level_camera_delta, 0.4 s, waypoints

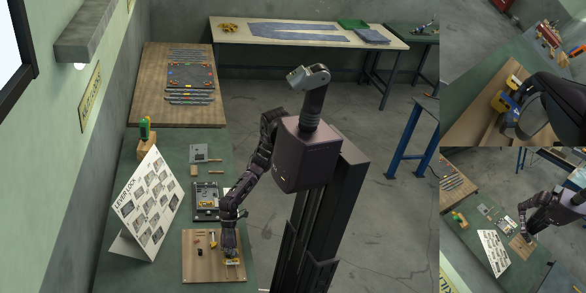R 134 1264 1034, 0 100 0, 9 0 -100, 12, tips 14 22 91, 15 55 92, 6 37 57, -8 34 51, -18 33 46. Base. Camera 1270, 4 58 81, 100 -7 0

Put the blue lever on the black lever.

R488467528500500500488t500503499i500496499m500500498r500501497l500501498 B500500500
